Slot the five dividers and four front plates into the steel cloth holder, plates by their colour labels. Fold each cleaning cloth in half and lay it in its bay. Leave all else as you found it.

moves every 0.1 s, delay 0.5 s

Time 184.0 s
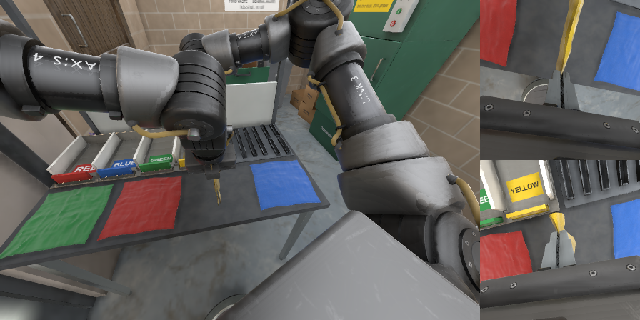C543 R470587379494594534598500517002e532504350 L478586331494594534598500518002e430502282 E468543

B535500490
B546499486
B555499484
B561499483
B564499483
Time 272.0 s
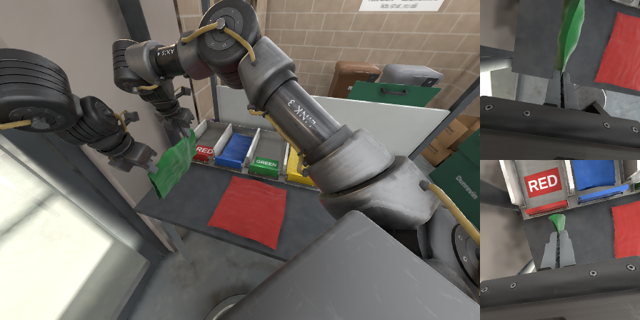C543 R446586382510594533595500470002e495510335 L432587337511594532595500469002e390501266 E468543

B508500482
L500500501 B514500469
R502502503 L501501503 B519499457
B524499446
R502501503499501500500 L502501503 B528498438
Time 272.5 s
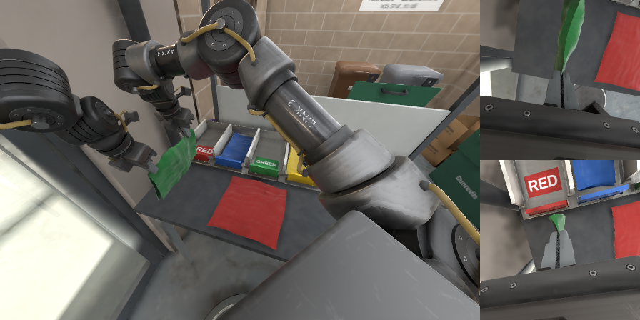C543 R446586382510594533595500470002e495510335 L432587337511594532595500469002e390501267 E468543

B531498430
R501500501 B533498426
B535497424
L501499500 B536497421
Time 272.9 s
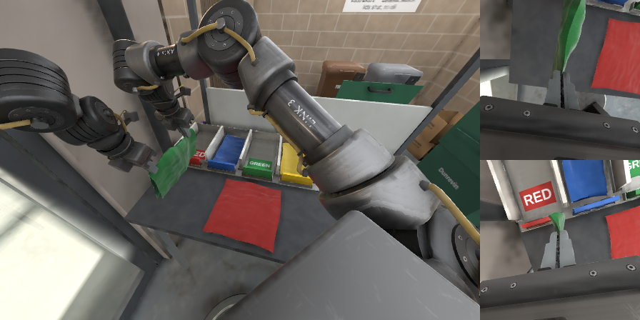C543 R447586382511594533595500470002e497510337 L432586337511594532595500469002e390501270 E468543

L502500501500501500500 B534497425
B532498429
R501499498 B530498434
B527498442
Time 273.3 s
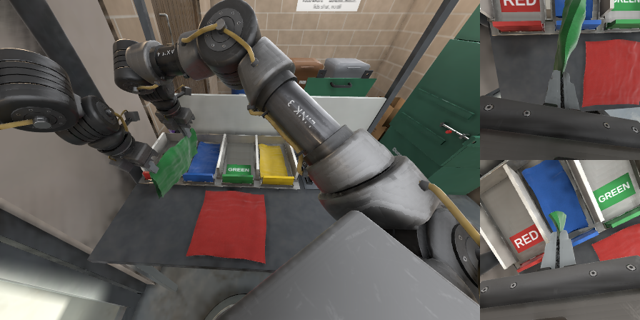C543 R447586383511594532595500469002e498510337 L432587337511594532595500469002e391501272 E468543

L500499498 B523498451
R500499499 B518499462
R499499498 L499499498 B512499473
B506499486
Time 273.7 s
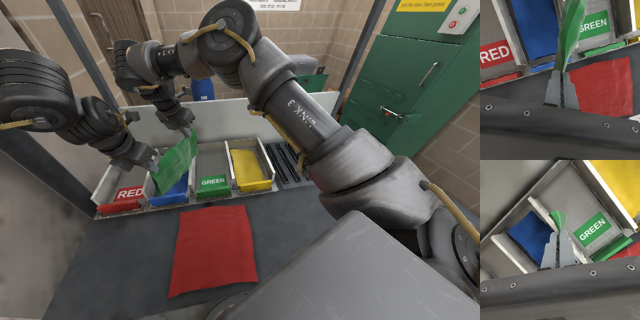C543 R447587382511594532595500469002e497510336 L432587337511594532595500469002e390501270 E468543

R498498496501499500500 L498498496
hold
hold
hold
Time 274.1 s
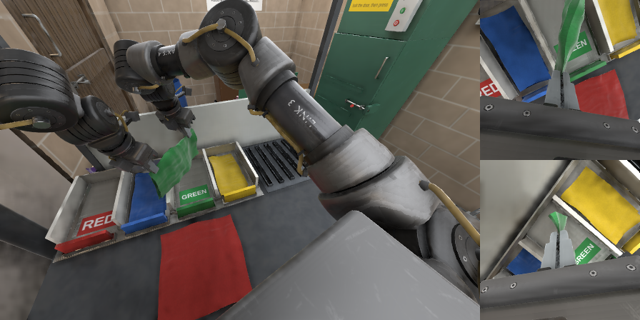C543 R447587382511594532595500469002e495510335 L432587336511594532595500469002e390501266 E468543

hold
B500500500
hold
hold
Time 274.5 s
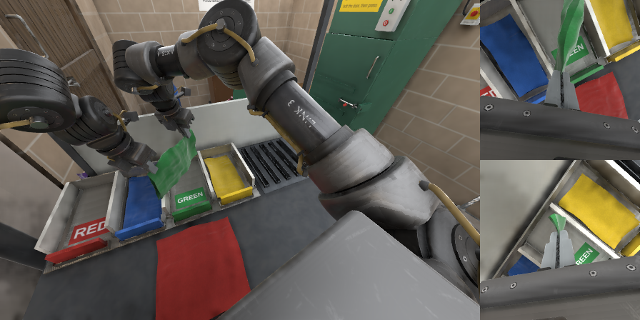C543 R446586382510594533595500470002e495510335 L431586337511594532595500469002e389501266 E468543

R500500500500499500500 L502500500500499500500
R500500502500497500500 L505500501500497500500
R500500504500495500500 L508500501500495500500
R500500505500494500500 L510500501500494500500
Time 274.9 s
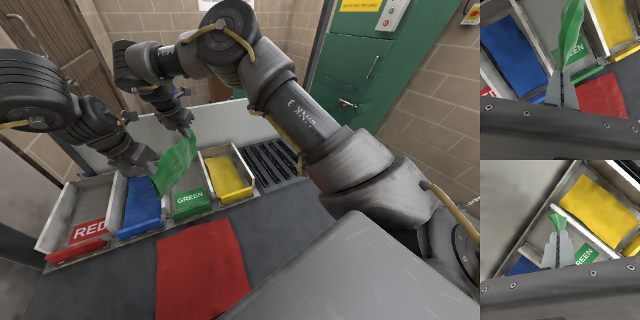C543 R446587382510594533595500470002e494510335 L431587336511594532595500469002e389501266 E468543

R500500505500492500500 L513500502500492500500
R500500505500491500500 L515500502500490500500
R500501506500490500500 L517501503500489501500
R500501506500489500500 L517501504500490501500
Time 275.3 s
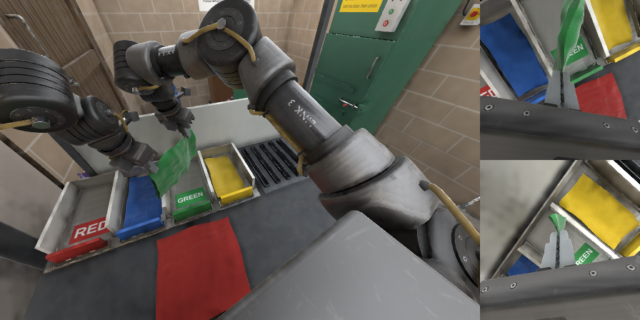C543 R446587383509594533596500472002e495510335 L433587337510594532596500472002e391501267 E468543

R499500506500489500500 L517500504500490500500
R499500505500490500500 L517500504501489500500
R499500505500490500500 L517500504501489500500
R499500504500489500500 L517501505500489500500
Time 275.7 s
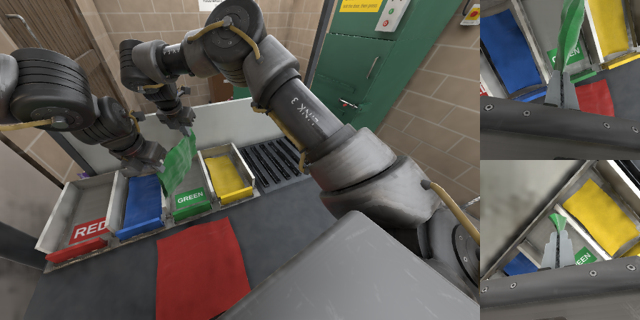C543 R446587385506594534599500484002e498509337 L438587338506594533599500484002e397500271 E468543

R500500504500489500500 L517501506500489500500
R500500504500490501500e510503509 L517501506500489500500
R500500504500490501500 L517500506500490500500
R499501503500489500500 L517500506500490500500
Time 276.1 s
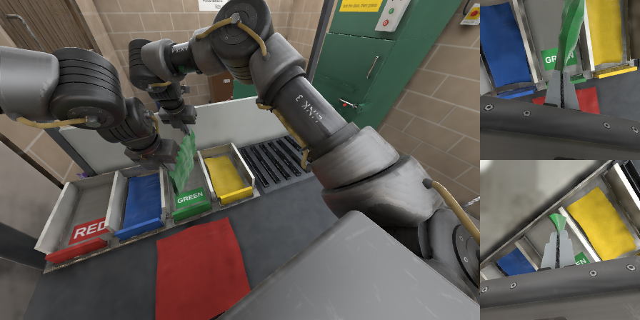C543 R446587387500594534600500500002e501509339 L446587339500594534600500500002e406500275 E468543

R499501502500489500500 L517500506500489500500
R499501502500490500500 L516502506500489500500
R499504501500490500500 L515505507500489500500
R498510501500490500500e506507508 L513510506500491500500
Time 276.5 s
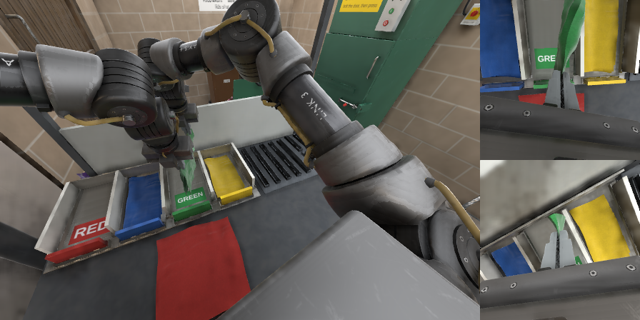C543 R445587389495594534599500515002e505509342 L453587342495594534599500516002e415501279 E468543

R500517501500494500500e506515511 L509517504501495500500
R501523501 L504522502
R500525500 L500524501e503512507
R499523500 L499523500500500500500
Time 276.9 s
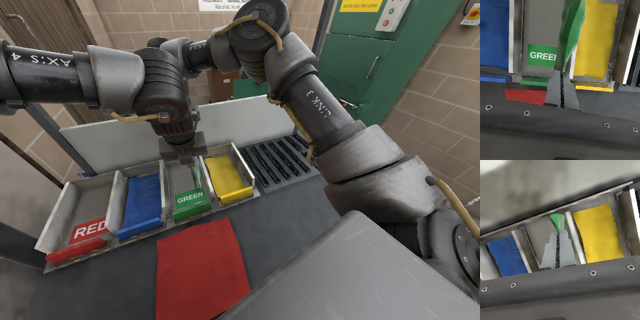C543 R445588390490594533595500531002e508509344 L460588345490594532595500531002e426503283 E468543

R500520499 L500520499
R501516500 L501517499
R501511500 L500511500
R500508500 L500508499
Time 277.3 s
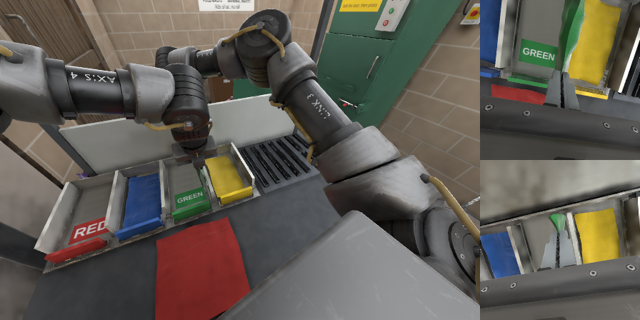C543 R445595391487594532593500537002e509515347 L463595346487594532593500537002e429508286 E468543

hold
R500501499
L500500500
hold
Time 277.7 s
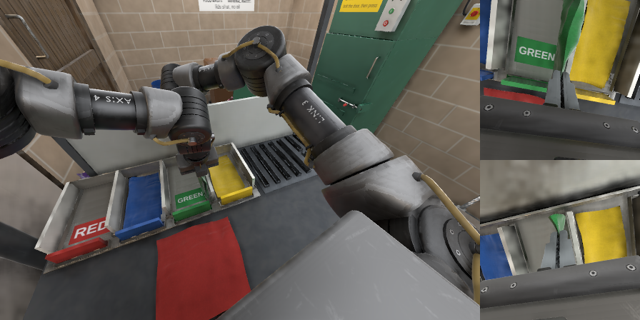C543 R445604391487594532593500537002e509520349 L463604346487594532593500537002e429513288 E468543

hold
hold
hold
hold
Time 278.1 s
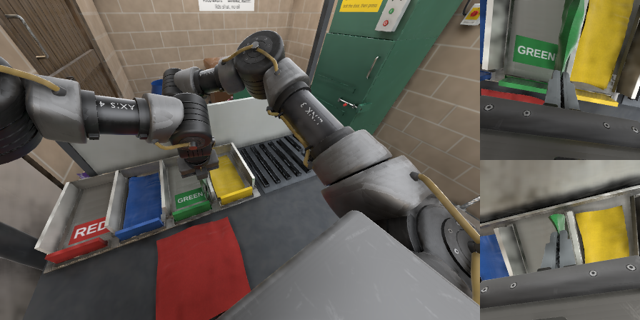C543 R445605391487594532593500537002e509520350 L463605346487594532593500537002e429514289 E468543

hold
hold
hold
hold
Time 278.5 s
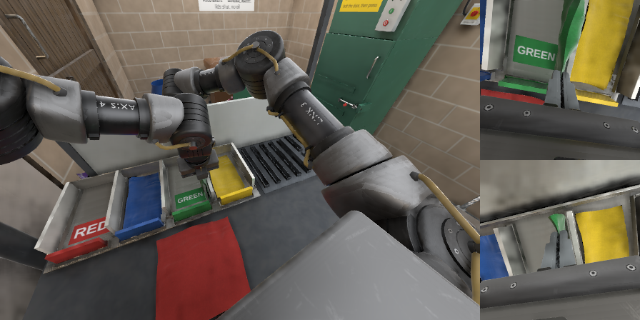C543 R445605391487594532593500537002e509520350 L463605346487594532593500537002e429514288 E468543

hold
hold
hold
hold
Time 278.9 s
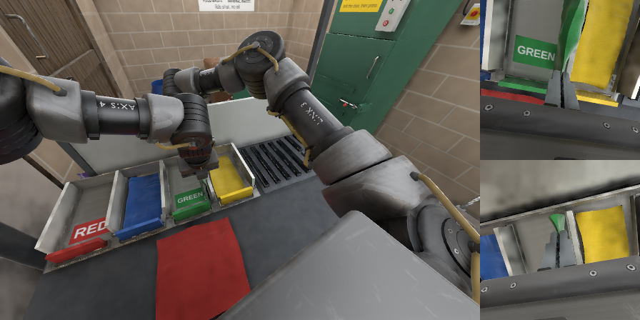C543 R445605391487594532593500537002e509520350 L463605346487594532593500537002e429514289 E468543

R499502500 L499501499
R499504499 L499504499
R498507498 L498507499
R497510498 L497510498499499500500
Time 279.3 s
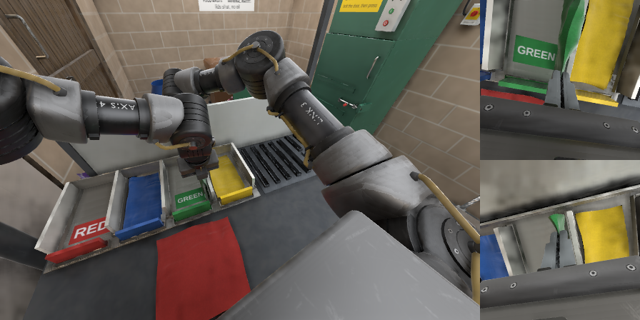C543 R445605391487594532593500537002e509520350 L463605346487594532593500537002e429514289 E468543

R495511498 L495511498
R493510497 L494511497
R492510496 L492510496
R491509496 L491509495
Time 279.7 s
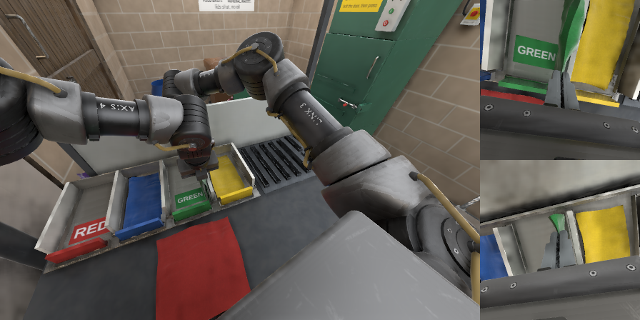C543 R445607390487594532593500537002e509521350 L463607346487594532593500537002e429515289 E468543

R490508496 L491509496
R490508496 L491508496
R490509496 L490508496
R491509496 L490509496
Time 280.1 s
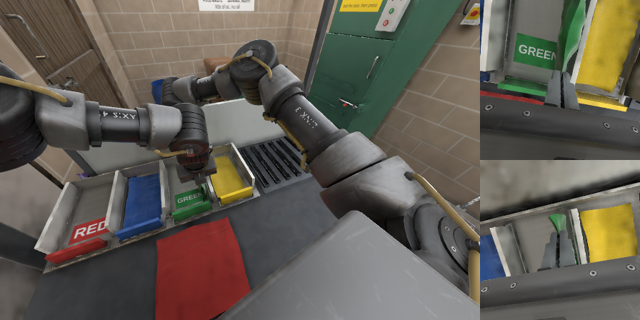C543 R442612389487594532593500537002e506525349 L460612345487594531592500538002e426517290 E468543

R491508496 L491509496
R491508495 L491509495
R491509496 L491508496
R491509496 L491509496
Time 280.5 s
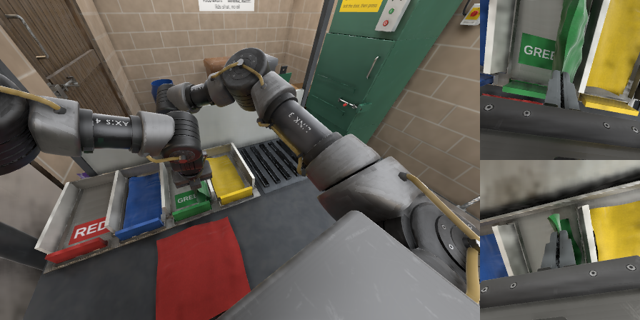C543 R438615388487594532593500537002e502528348 L456615343487594531593500538002e422519290 E468543

R491509496 L491509496
R491509496 L490509496
R491509496 L491509496
R491509496 L491509496
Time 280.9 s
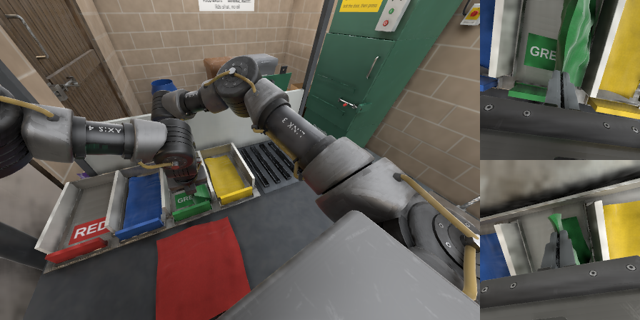C543 R434619386487594532593500537002e498531346 L452619341487594531593500538002e419521290 E468543

R491509496 L491509496
R491509496 L491510496
R491509497 L491510496e494503499
R491510496 L492509496
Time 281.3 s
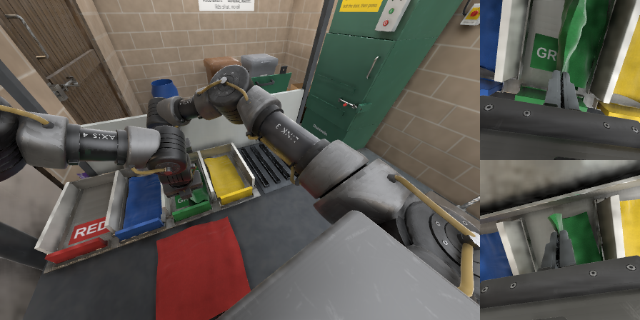C543 R430623384487594532593500537002e494535344 L448623340487594531592500538002e415524290 E468543

R492510497 L492509496
R492510497 L492510496
R492510496 L492510497
R492510496 L492510497
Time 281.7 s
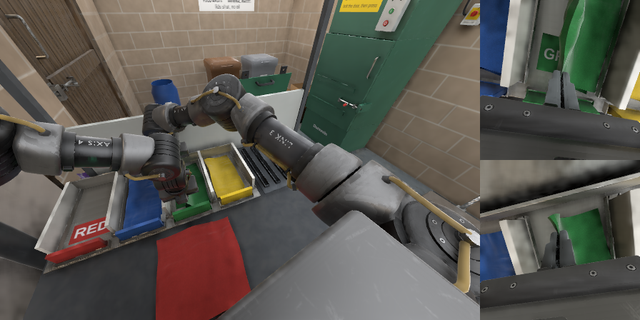C543 R426627383487594532593500537002e489539342 L444627338487594531593500538002e412526290 E468543

R492509497 L492509496
R493509497 L493509496
R495506497 L495507498
R497504498 L497504499
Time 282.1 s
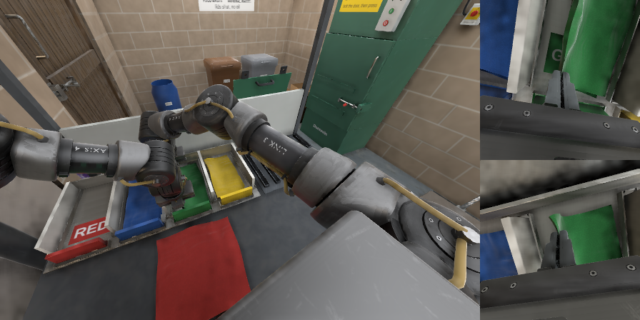C543 R423631381487594532593500537002e486543339 L441631337487594531593500538002e409528289 E468543

L499503499
R499501500
L500501500
R500500500
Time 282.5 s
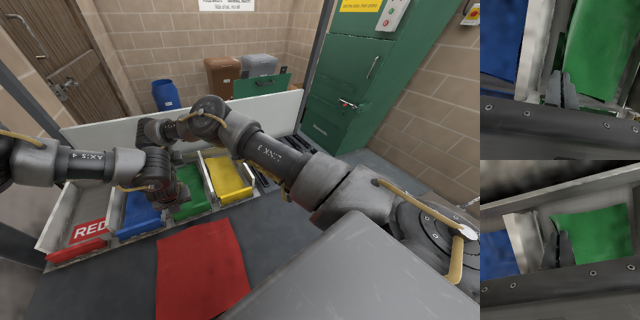C543 R420635380487594532593500537002e482547337 L438635336487594531592500538002e407531289 E468543

R500500500500499500511 L500500500500500500512
hold
R500500500500500500500
hold
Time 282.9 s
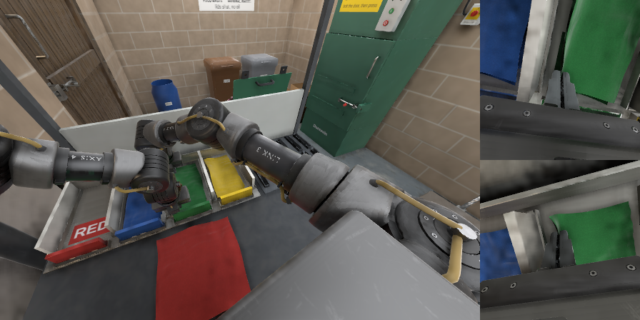C543 R419636380487594532593500537002e482548336 L437635335487594531592500538002e406531289 E468543

hold
hold
R500496500 L500497500
R501493501 L500493500
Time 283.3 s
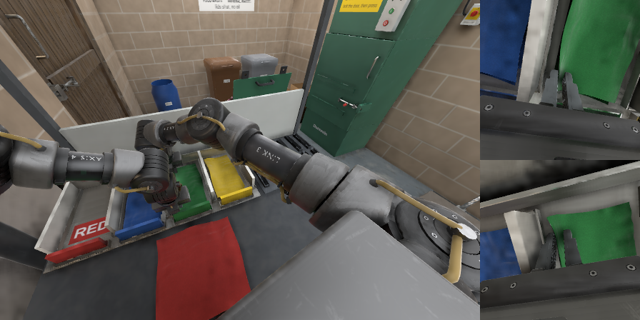C543 R419636380487594532593500538013e482548336 L437636335487594531593500538014e406531289 E468543

R501488501 L501488500
R502484500 L502484500
R503478500 L503479501
R504475501 L504475502
R506474502 L506474502
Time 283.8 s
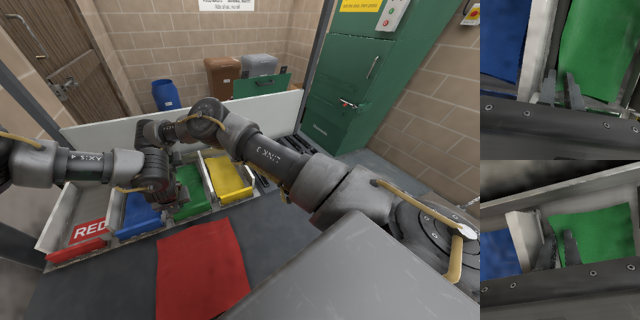C543 R419634380487594532593500538013e482547336 L437634335487594531592500538014e406530289 E468543

R508474503 L507474502e508480496
R509474502 L509475502e509478495
R510475499 L511474500e509480495
R512476495 L512476495
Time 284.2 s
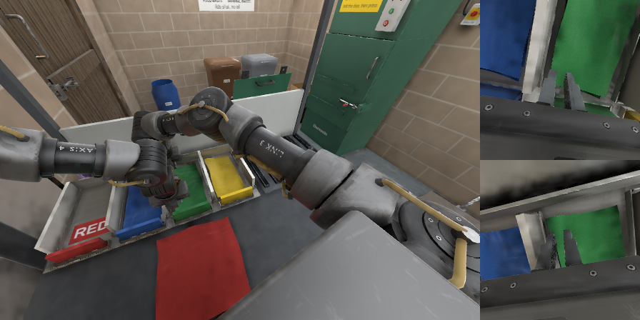C543 R420626380487594532593500538013e484540338 L439626336487594531593500538014e406524287 E468543

R512477492e517482508 L512477492
R512478490 L512479490
R512480490 L512480490
R511483491 L511483491
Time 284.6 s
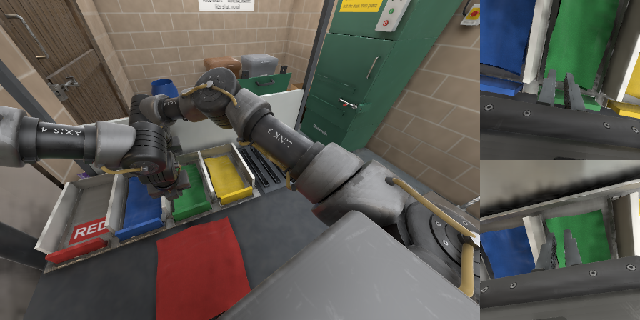C543 R424615381487594532593500538013e489532340 L442615336487594531593500538014e410516285 E468543

R509486492 L509486492
R506490494 L506489495
R504493496 L504493496
R502496498
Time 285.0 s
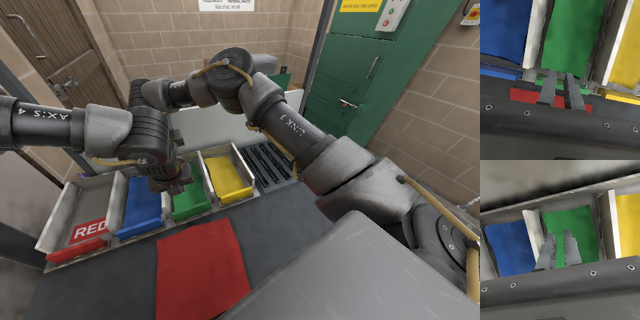C543 R429606377487594532593500538013e496524343 L447606333487594531593500538014e412509283 E468543

R501499499
hold
hold
L500499500
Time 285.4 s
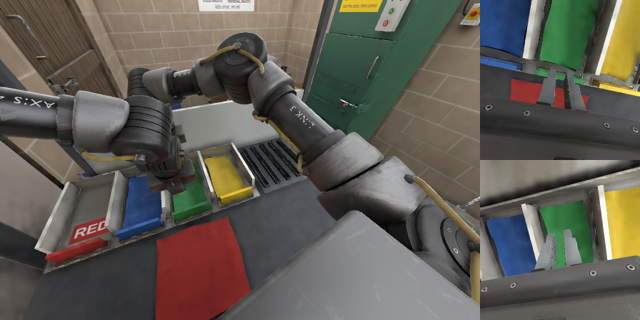C543 R432601375487594532593500538013e499520344 L450601330487594531592500538014e414505281 E468543

B493500504
B481500512
B468499521
R501496495 B457499529
R500496494 L501497494 B448498534
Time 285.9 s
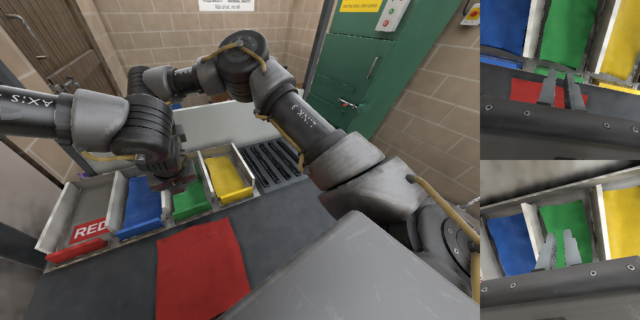C543 R432601374487594532593500538013e500520344 L451601330487594531593500538014e414505281 E468543

L500499497 B440498538
B437498540
B437498539
R501499500 B441498538
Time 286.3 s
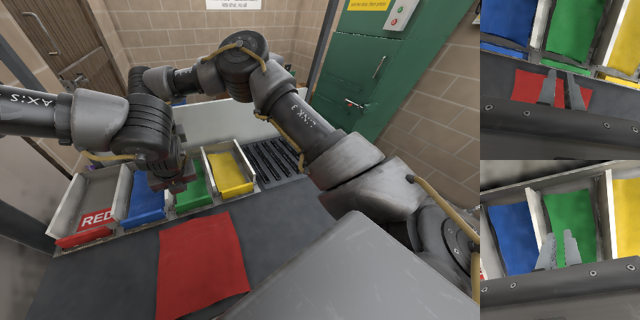C543 R432601374487594531593500538013e500520343 L451601330487594531592500538014e414505280 E468543

B446498535
B454499530
B463499523
B477499515
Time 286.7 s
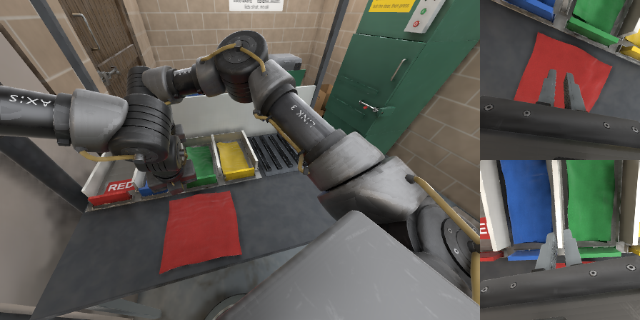C543 R432601374487594532593500538013e499520344 L450601330487594531593500538014e414505281 E468543

R501502503 L501501503 B490500506
hold
L499502504
hold
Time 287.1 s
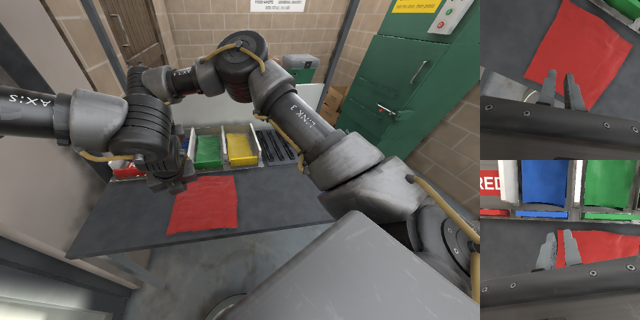C542 R432600375487594532593500538013e499520344 L450601330487594532593500538014e413505282 E468543

hold
hold
hold
hold
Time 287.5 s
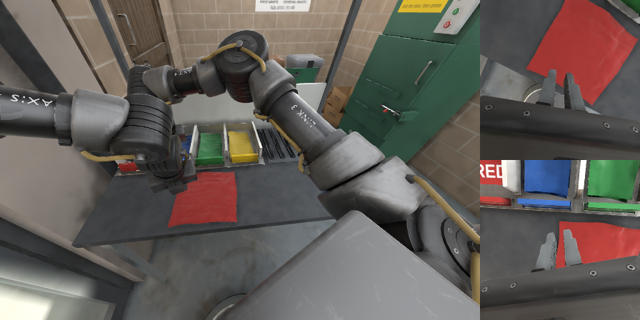C543 R432601374487594532593500538013e500520343 L451601330487594531593500538014e414505280 E468543

hold
hold
hold
R504501499500501500537 L502501498500501500536
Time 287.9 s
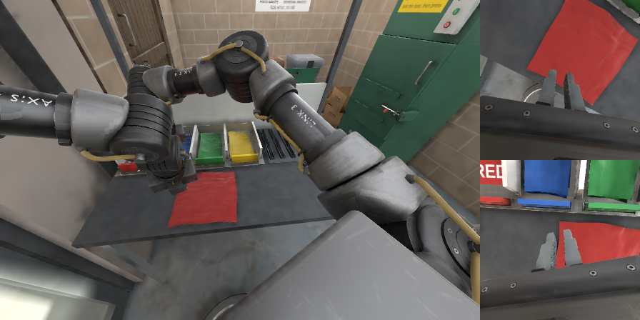C543 R432601375487594532593500538013e499520344 L450601330487594531593500538014e414505282 E468543

R509503500500503500500 L505504498500503500500
R516506501500505500500 L508506498500505500500
R521508501500507500500 L511508497500507500500
R527510500500508500500 L514510496500509500500
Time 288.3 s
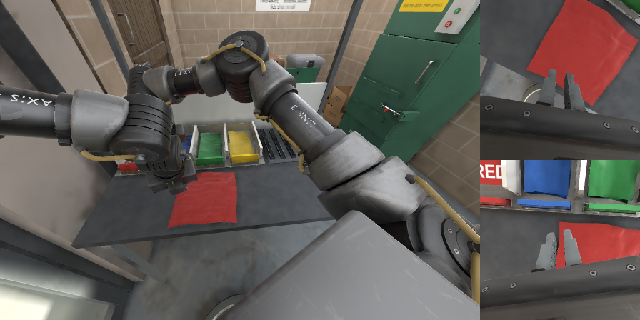C543 R432601374487594532593500538013e499520344 L450601330487594531593500538014e414505281 E468543

R531512500500510500500 L516512495500510500500
R534513500500511500500 L516513495500510500500
R534512500500510500500 L516513496501510500500
R529510499500509500500e516497506 L514511496501509500500
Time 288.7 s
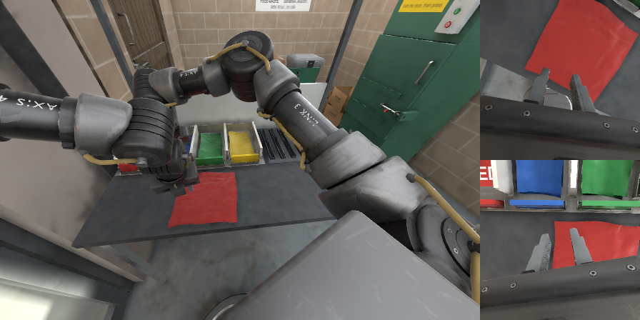C543 R438603374489594532595500531046e504520346 L453603329489594532595500532048e415506282 E468543

R523509499500508500500e510492501 L512509497500508500500
R517506498500506499500 L508506497500506500500
R512504498500503499500 L505504498500504500500
R506503500500502500500
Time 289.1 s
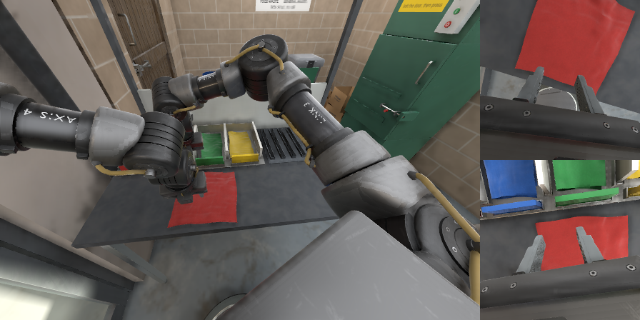C543 R452608374494594534599500517050e513522352 L460608327494594534598500517050e417510284 E468543

R502501501
R500500500
L500500500
hold
